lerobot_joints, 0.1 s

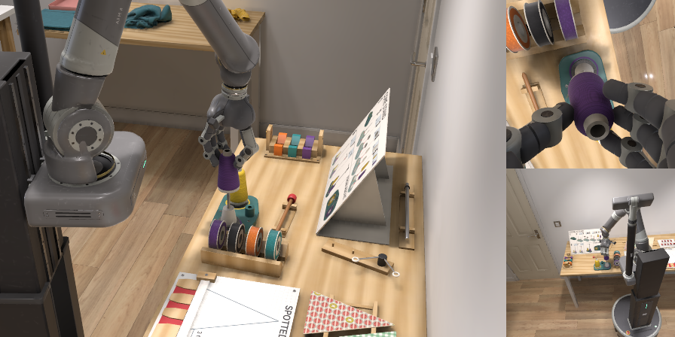R joints -28 15 10 131 -7 42 -126, 350 247 224, -8 5 -100, -86 51 9, 38, tips 0 -29 176, 30 21 176, 0 32 179, -30 22 177. Torso joints 900. Base. Camera 416 -1146 1010, 0 86 -51, 100 1 1
{"j1.pos": -27.8, "j2.pos": 14.6, "j3.pos": 9.8, "j4.pos": 131.1, "j5.pos": -6.9, "j6.pos": 42.5, "j7.pos": -126.3, "grip.pos": 25, "thumb_x.pos": 0.0, "thumb_y.pos": -28.8, "thumb_z.pos": 175.7, "index_x.pos": 30.3, "index_y.pos": 20.6, "index_z.pos": 176.4, "middle_x.pos": 0.0, "middle_y.pos": 32.3, "middle_z.pos": 179.2, "ring_x.pos": -30.3, "ring_y.pos": 22.3, "ring_z.pos": 176.5, "t1.pos": 900.4, "forward.pos": 0.0, "left.pos": 0.0, "turn_left.pos": 0.0}

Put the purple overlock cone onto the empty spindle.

{"j1.pos": -27.8, "j2.pos": 14.7, "j3.pos": 9.8, "j4.pos": 131.1, "j5.pos": -6.9, "j6.pos": 42.3, "j7.pos": -126.1, "grip.pos": 15, "thumb_x.pos": 0.0, "thumb_y.pos": -21.6, "thumb_z.pos": 173.6, "index_x.pos": 30.3, "index_y.pos": 21.6, "index_z.pos": 176.4, "middle_x.pos": 0.0, "middle_y.pos": 19.4, "middle_z.pos": 175.2, "ring_x.pos": -30.3, "ring_y.pos": 23.0, "ring_z.pos": 176.7, "t1.pos": 900.4, "forward.pos": 0.0, "left.pos": 0.0, "turn_left.pos": 0.0}
